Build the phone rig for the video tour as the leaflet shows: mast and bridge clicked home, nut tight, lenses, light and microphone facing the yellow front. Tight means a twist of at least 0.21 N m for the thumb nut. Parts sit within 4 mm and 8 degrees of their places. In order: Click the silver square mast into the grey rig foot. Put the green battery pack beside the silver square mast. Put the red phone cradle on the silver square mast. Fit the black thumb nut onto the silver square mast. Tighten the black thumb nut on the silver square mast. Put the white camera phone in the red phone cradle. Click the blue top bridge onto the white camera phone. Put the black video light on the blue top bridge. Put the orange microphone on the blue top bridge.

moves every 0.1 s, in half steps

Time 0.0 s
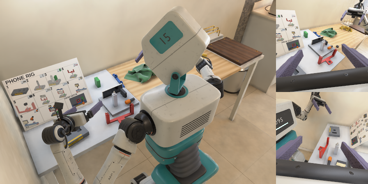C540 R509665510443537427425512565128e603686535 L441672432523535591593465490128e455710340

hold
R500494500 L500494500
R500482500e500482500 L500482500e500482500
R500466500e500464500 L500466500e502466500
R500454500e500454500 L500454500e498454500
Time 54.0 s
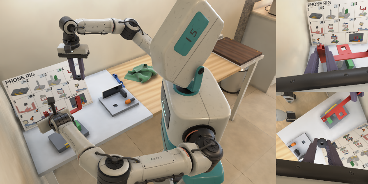C540 R427657464500600499400500508029e488611503 L394682423444555562574500567019e483636327

R453586510500472502500e474536495 L500546492
R454586508502470502500 L502524498
R454584508502470502500
R456580508500474500500 L500498500
R460574508500476502500
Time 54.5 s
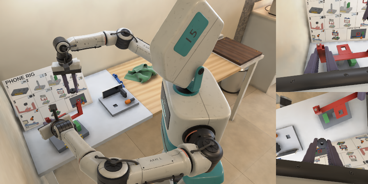C540 R413682467501600500402501478029e480622500 L393690422443555562574500568019e482639327

R468560506500480502500
R476544505500478502500
R486522501500452502500
R496506500502422500500
R502500500502410500500
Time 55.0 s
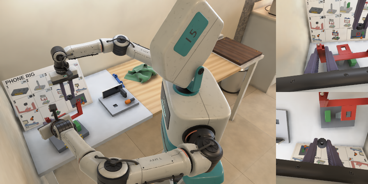C540 R408692468500600500414500448029e477629498 L393690422443555562574500567019e482639327

R502500500500406500500
R500500502500406500500e500500502
R500498500500406500500
R500498498500406500500
R500500500502412500500
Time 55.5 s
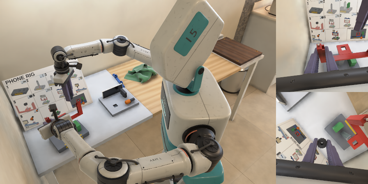C540 R408692468500600500486500401029e477630498 L393690422443555562574500567019e482639327

R500500502502444500500
hold
hold
hold
hold
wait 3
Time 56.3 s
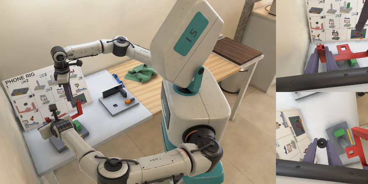C540 R408692468500600501519501402029e477630498 L393690422443555562574500567019e482639327

L502510500500496498500
L502522500
L502526500502498498500
L502526500
L502518500
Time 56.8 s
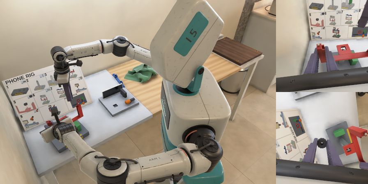C540 R408692468500600501519501402029e477630498 L394696422443555561572499569019e482639328

L502510500500500500500
L500508500e500494504
L500508500e498496506
L500510500e500504500
L500514500
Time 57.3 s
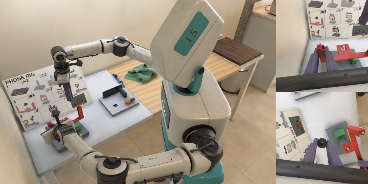C540 R408692468500600501519501402029e477630498 L394698422443555561572499569019e482640328

L500510500
hold
hold
hold
R497496472
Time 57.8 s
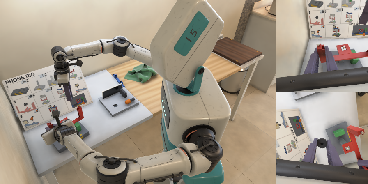C540 R408692468500600501519501402029e477630498 L394699422443555561572499569019e482640328

R495492442
R492492417500498500500
R491494405
R493502402
R493516409
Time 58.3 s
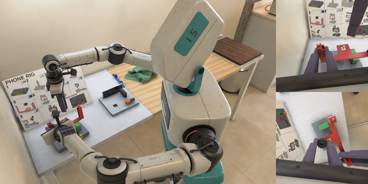C540 R406691444500600500520500402029e473631481 L394699422443555561572499569019e482640328

R493532440
R496538470
R499526490
R500510496
hold
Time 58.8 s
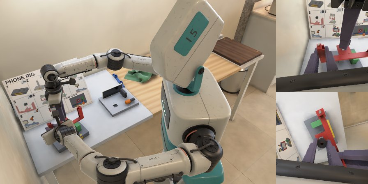C540 R406697437500600500520500402029e471635474 L394699422443555561572499569019e482640328

hold
hold
hold
R498500502
R498500504
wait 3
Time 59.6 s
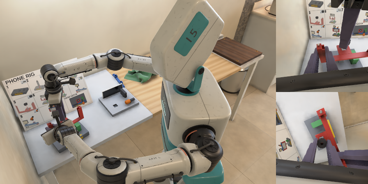C540 R405697438500600500520500402029e471635474 L394699422443555561572499569019e482640328

R500508500500500498500
R500514500
R500516500
R500512502
R500510502
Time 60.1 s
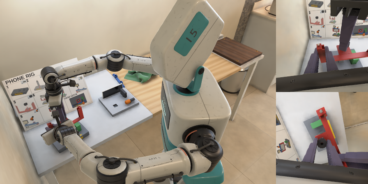C540 R405701438500600500520500402029e471636474 L394699422443555561572499569019e482640328

R500510500
R500516500
R500518500
R500512500
hold
hold
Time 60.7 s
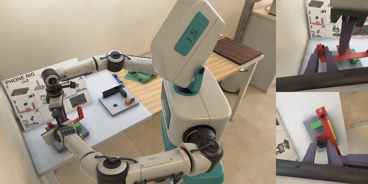C540 R406703438500600500520500402029e471638474 L394699422442555561572499569019e482640328

R500508500498546500500
R500508500498590500500
R500508500500606500500e500492500
R500508500500608500500
R500506500498608500500
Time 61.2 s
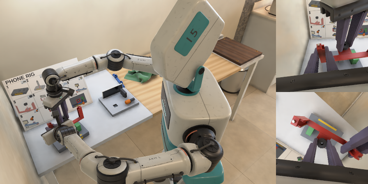C540 R406703438500600500449500414029e471636475 L394699422442555561572499569019e482640328

R500506500498608500500
R500506500498608500500
R498506500498608500500
R498506500498608500500
R498506500500610500500
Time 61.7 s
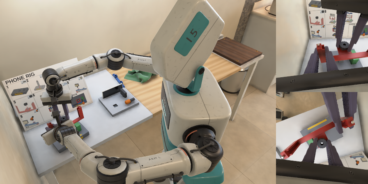C540 R405703438499600500400499496029e471635475 L394699422442555561572499569019e482640328

R498506500500610500500
R500504500500608500500e504490500
R500504500500608502500
R498504500500608500500
R498504500500608500500
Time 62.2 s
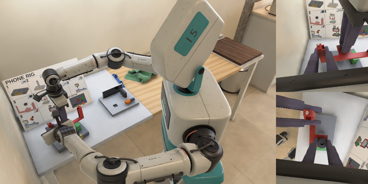C540 R405703438500600500444500583029e472634474 L394699422443555561572499569019e482640328

R498504500500608502500
R498504500500608500500
R498504500500608500500
R500502500500608500500
R500502500500608500500e502490494
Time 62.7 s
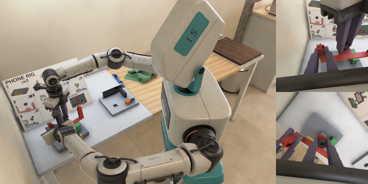C540 R405703438500600501540500592029e472633473 L394699422442555561572499569019e482640328

R498502500500608500500
R498502500500608500500
R500502500500608500500
R500502500500608500500
R500502500500608500500
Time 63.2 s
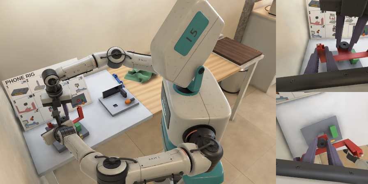C540 R406703438500600501599500515029e472631471 L394699422443555561572499569019e482640328

R498500500500606500500
R498500500500606500500
R500500500500600500500
R500500500500564500500
hold
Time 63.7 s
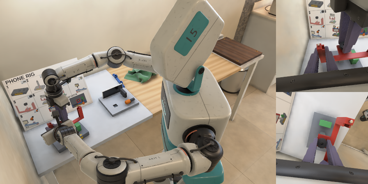C540 R406703438501600500575500434029e473630470 L394699422443555561572499569019e482640328

hold
hold
R498500500500500500510
hold
hold
hold
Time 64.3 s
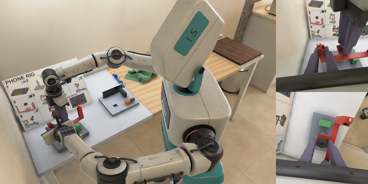C540 R405703438501600500574500433039e473630470 L394699422443555561572499569019e482640328

R500502500500476500500
R500502502500432500500
R500500502500402500500
R500500500500394500500
R500502500500392500500
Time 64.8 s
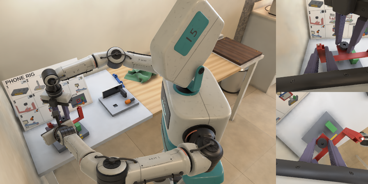C540 R405703438500600501599500490039e472631471 L394699422443555561572499569019e482640328

R500502500500392500500
R500500500500392500500
R500500500500392500500
R500500500500392500500
R500500500500392500500
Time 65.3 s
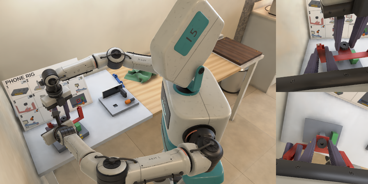C540 R405703438500600501561499579039e472633473 L394699422443555561572499569019e482640328

R500500500500394500500
R498502500500394500500
R498502500500392500500
R500500500500392500500
R500498500500392502500
